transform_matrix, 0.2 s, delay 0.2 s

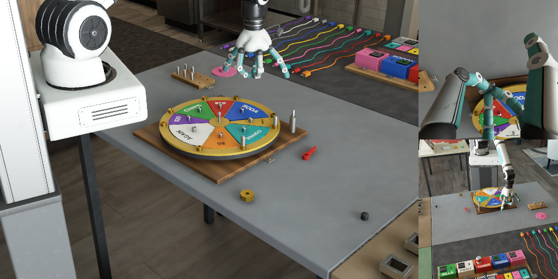R 613 255 90, -1 -1 -100, -70 -71 2, 10, tips 0 -13 133, 96 -31 141, 8 10 133, -8 11 133, -97 -31 141. Base. Camera -122 -1047 725, 36 79 -50, 91 -42 -2
matrix: 0.714 -0.701 -0.013 0.613 -0.701 -0.713 -0.014 0.255 0.001 0.019 -1.000 0.090; gripper: 0.010; thumb: 0.000 -0.013 0.133; index: 0.096 -0.031 0.141; middle: 0.008 0.010 0.133; ring: -0.008 0.011 0.133; little: -0.097 -0.031 0.141
base: 0.000 0.000 0.000

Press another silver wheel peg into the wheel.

matrix: 0.922 -0.387 -0.013 0.615 -0.387 -0.922 -0.014 0.210 -0.006 0.018 -1.000 0.102; gripper: 0.000; thumb: 0.000 -0.009 0.130; middle: 0.006 0.006 0.130; ring: -0.008 0.008 0.132
